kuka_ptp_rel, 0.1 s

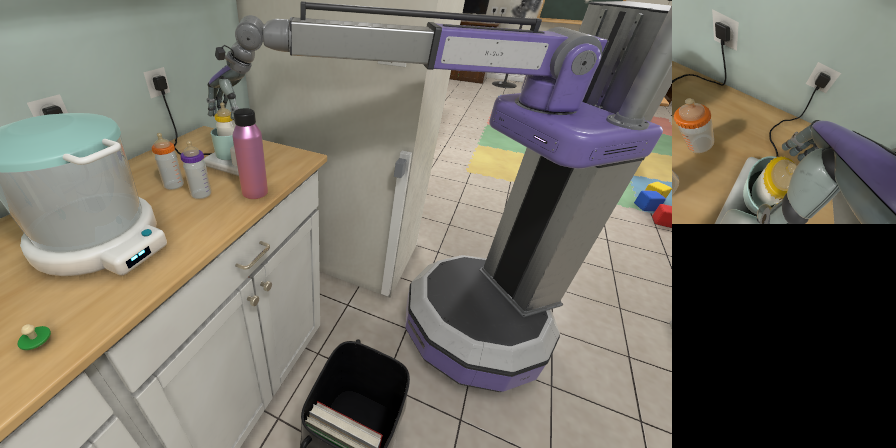R joints 18 93 326 -9 -61 43, 919 -280 1019, 11 23 -97, 60 -79 -12, 77, tips 15 2 122, 22 93 122, 4 95 123, -12 93 119, -28 93 103. Torso joints 687. Camera 934 764 1374, -26 -76 -60, -95 32 2

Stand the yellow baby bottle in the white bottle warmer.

PTP_REL {A1 0.06, A2 1.17, A3 -0.9, A4 0.13, A5 -1.15, A6 -0.27}
GRIP(76.4)
